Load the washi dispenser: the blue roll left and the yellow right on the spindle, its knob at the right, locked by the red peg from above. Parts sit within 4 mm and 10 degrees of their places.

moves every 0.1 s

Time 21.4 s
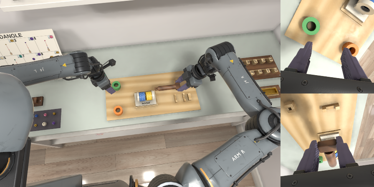C569 R547697337458591494514500401037e589618269 L455703338517598499552490415060e393598291

Re500499499 L458503510495487524500e533509499
L472502505497491516500e523511501
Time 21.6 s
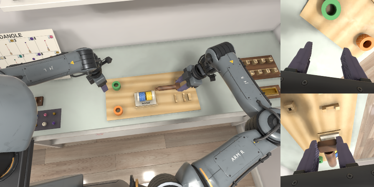C569 R547698336458591494513500401037e589618269 L445704340500600496562497421060e400600291

L488500502498496508500e513507501
Le506503500
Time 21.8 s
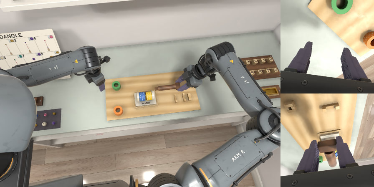C569 R547697337458591494514500401037e589617269 L442703340494600494565499424060e402602291

hold
hold
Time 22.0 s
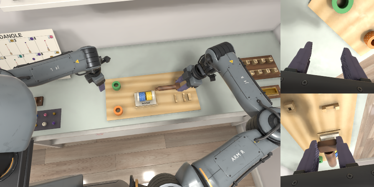C569 R547697336458591494514500401037e589618269 L442704340493600494564500424060e403602291

B500498500
B500492500
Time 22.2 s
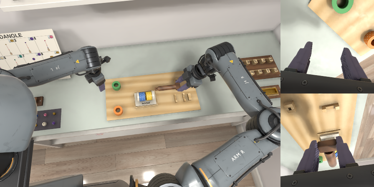C569 R547697337458591494514500401037e589618269 L442704340493600494564500424060e403602291

R501499500 B500484500
B500476500
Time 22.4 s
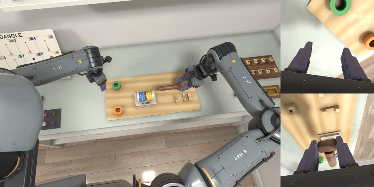C569 R550697337458591494514500401037e592618270 L445704341493600494564500424060e407602292

B500468501
B500460501
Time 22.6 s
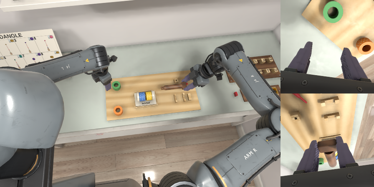C569 R557697338458591494514500401037e599618271 L452704342493600494564500424060e413602293

B500454501
B500448501
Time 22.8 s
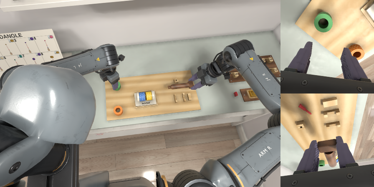C569 R567697339458591494514500401037e609618272 L462704343493600494565500424060e423602294

B500443501
B500438501
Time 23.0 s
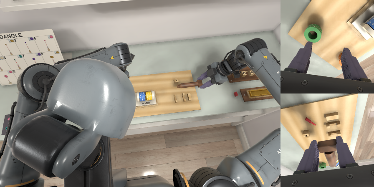C569 R579697341458591494514500401037e621618274 L474704345493600494565500424060e436602295

B500435501
B500433501
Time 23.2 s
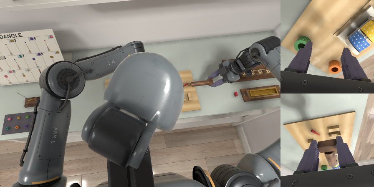C569 R594697343458591494514500401037e636618276 L489704346493600494565500424060e450602297

R500500500 B500432501
B500432501
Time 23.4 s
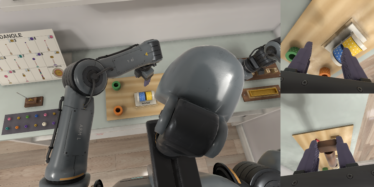C569 R609697345458591494514500401037e651618278 L504704349493600494565500424060e465602299

B501432501
B501434502
